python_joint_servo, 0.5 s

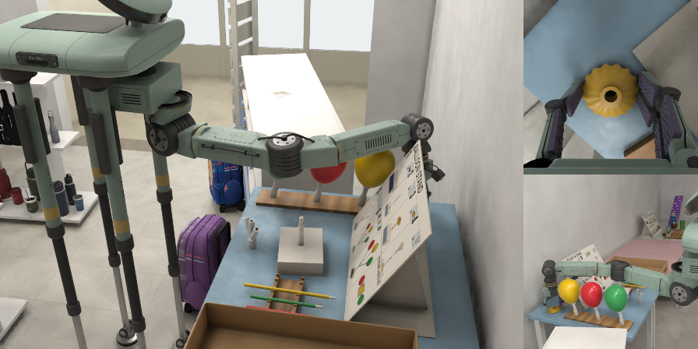R joints 17 91 -84 52 -102 94 69, 923 77 21, 12 -10 -99, -58 -82 2, 71. Torso joints 619. Base. Camera 894 -1311 877, -26 84 -48, 96 28 -2
arm.servo_j([0.304, 1.592, -1.458, 0.915, -1.773, 1.633, 1.209])
arm.gripper.move(0.071)
torso.move(0.619)
base.move(0.000, 0.000, 0.000)

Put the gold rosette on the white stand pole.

arm.servo_j([0.264, 1.683, -1.380, 0.884, -1.773, 1.725, 1.191])
arm.gripper.move(0.061)
torso.move(0.621)
